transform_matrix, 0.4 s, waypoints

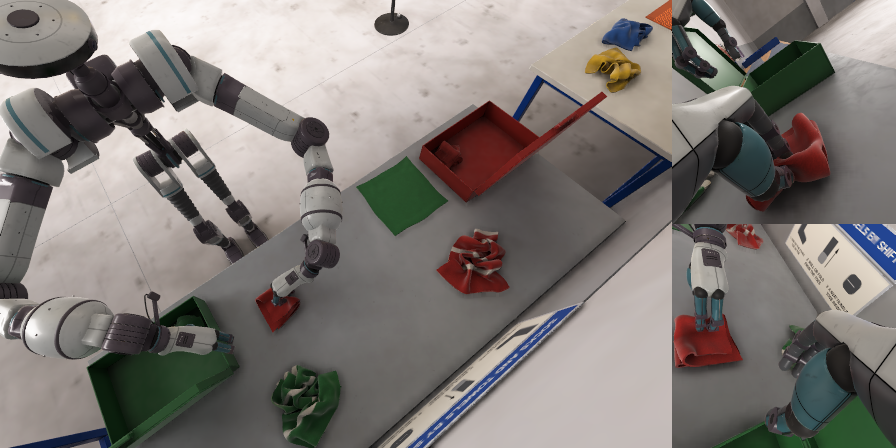R 776 -147 1015, 0 0 -100, 71 70 0, 56, tips 21 20 154, 30 96 154, 6 96 154. L 736 81 863, 0 -31 -95, 1 95 -31, 3, tips 18 -42 152, 28 -66 155, 5 -67 153. Base. Camera 1099 145 1988, -38 20 -90, 59 80 -7
right matrix: -0.702 0.712 -0.003 0.776 0.712 0.702 0.003 -0.147 0.004 0.000 -1.000 1.015; gripper: 0.056; thumb: 0.021 0.020 0.154; index: 0.030 0.096 0.154; middle: 0.006 0.096 0.154
left matrix: -1.000 0.012 0.002 0.736 0.011 0.951 -0.308 0.081 -0.006 -0.308 -0.951 0.863; gripper: 0.003; thumb: 0.018 -0.042 0.152; index: 0.028 -0.066 0.155; middle: 0.005 -0.067 0.153
base: 0.000 0.000 0.000

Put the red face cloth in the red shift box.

right matrix: -0.702 0.712 -0.003 0.775 0.712 0.702 0.003 -0.147 0.004 0.000 -1.000 1.014; index: 0.030 0.096 0.155; middle: 0.006 0.096 0.155
left matrix: -1.000 0.013 0.003 0.737 0.012 0.951 -0.308 0.071 -0.007 -0.308 -0.951 0.891; gripper: 0.000; thumb: 0.025 -0.074 0.140; index: 0.028 -0.042 0.145; middle: 0.006 -0.057 0.149
